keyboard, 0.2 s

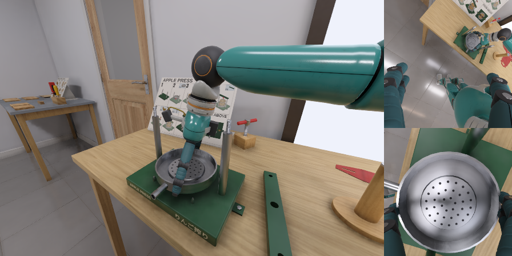R -14 216 296, -21 98 5, 20 -1 98, 126, tips 0 -84 140, 12 84 140, -12 84 140. L -401 -207 80, 33 88 35, 94 -33 -4, 126, tips 0 75 145, 12 -74 147, -12 -74 147. Base. Head 4 21. Camera 278, 0 36 93, 100 0 0

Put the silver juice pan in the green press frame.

R> d1 f6
